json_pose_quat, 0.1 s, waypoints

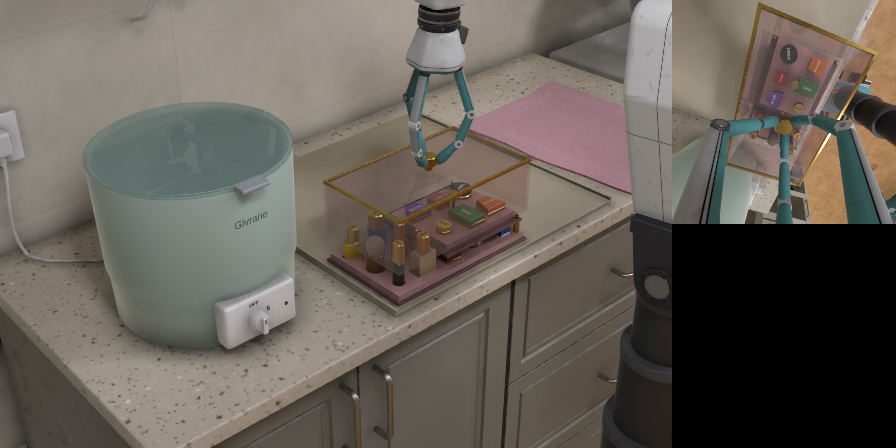R 428 -45 176, 2 6 -100, -94 33 0, 19, tips 0 -14 198, 14 9 198, -14 9 198. Base. Camera -387 1062 879, 58 -63 -51, -75 -66 -4
{"arm": {"position": [0.428, -0.045, 0.176], "rotation": [0.028, -0.576, 0.816, 0.019], "gripper": 0.019, "thumb": [0.000, -0.014, 0.198], "index": [0.014, 0.009, 0.198], "middle": [-0.014, 0.009, 0.198]}, "base": [0.000, 0.000, 0.000]}

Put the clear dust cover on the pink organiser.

{"arm": {"position": [0.429, -0.047, 0.176], "rotation": [0.026, -0.574, 0.818, 0.026], "gripper": 0.032, "thumb": [0.000, 0.011, 0.188], "index": [-0.026, -0.011, 0.177], "middle": [0.028, -0.011, 0.176]}}
